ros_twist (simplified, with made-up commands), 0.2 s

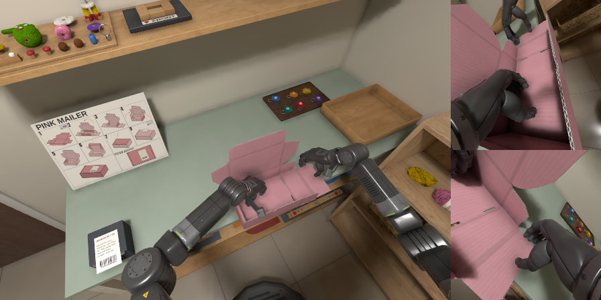R 543 -312 837, -2 -1 -100, 91 42 -2, 53, tips 15 14 125, 21 83 126, 4 80 126, -12 79 121, -28 82 110. L 490 -46 837, 0 0 -100, -48 88 -1, 52, tips 16 -14 124, 21 -81 125, 4 -82 125, -12 -85 122, -28 -87 109. Base. Camera 169 130 1640, 58 -13 -80, -28 -96 -4

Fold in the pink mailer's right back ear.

right_twist: {linear: {x: 0.021, y: 0.004, z: 0.065}, angular: {x: 0.00, y: 0.00, z: 0.00}}
right_gripper: {position: 0.049}
right_thumb: {thumb_x: 0.000, thumb_y: 0.000, thumb_z: 0.000}
right_index: {index_x: 0.003, index_y: -0.005, index_z: 0.000}
right_middle: {middle_x: 0.000, middle_y: 0.000, middle_z: 0.000}
right_ring: {ring_x: 0.000, ring_y: 0.000, ring_z: 0.000}
right_little: {little_x: 0.000, little_y: 0.000, little_z: 0.000}
left_twist: {linear: {x: 0.000, y: 0.000, z: 0.000}, angular: {x: 0.00, y: 0.00, z: 0.00}}
left_gripper: {position: 0.056}
left_thumb: {thumb_x: 0.002, thumb_y: 0.007, thumb_z: 0.000}
left_index: {index_x: 0.001, index_y: -0.005, index_z: 0.000}
left_middle: {middle_x: 0.000, middle_y: 0.000, middle_z: 0.000}
left_ring: {ring_x: 0.000, ring_y: 0.000, ring_z: 0.000}
left_little: {little_x: 0.000, little_y: 0.000, little_z: 0.000}
cmd_vel: {linear: {x: 0.000, y: 0.000}, angular: {z: 0.00}}
